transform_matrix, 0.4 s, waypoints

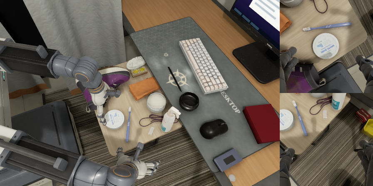R 557 -463 694, 36 34 -87, 68 -73 0, 126, tips 0 -73 146, 12 72 146, -12 72 147. L 528 -225 686, 15 -12 -98, -61 -79 1, 117, tips 0 68 146, 12 -66 147, -12 -66 147. Camera 489 -602 1394, 23 47 -85, 91 -41 2
right matrix: 0.632 0.684 0.363 0.557 0.596 -0.729 0.336 -0.463 0.495 0.005 -0.869 0.694; gripper: 0.126; thumb: 0.000 -0.073 0.146; index: 0.012 0.072 0.146; middle: -0.012 0.072 0.147
left matrix: 0.780 -0.608 0.147 0.528 -0.596 -0.794 -0.120 -0.225 0.189 0.006 -0.982 0.686; gripper: 0.117; thumb: 0.000 0.068 0.146; index: 0.012 -0.066 0.147; middle: -0.012 -0.066 0.147

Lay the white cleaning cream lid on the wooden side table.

right matrix: 0.632 0.684 0.363 0.557 0.596 -0.729 0.336 -0.464 0.494 0.004 -0.869 0.694; index: 0.012 0.073 0.146; middle: -0.012 0.071 0.147
left matrix: 0.725 -0.610 0.319 0.498 -0.552 -0.792 -0.261 -0.200 0.411 0.013 -0.911 0.745; index: 0.012 -0.067 0.147
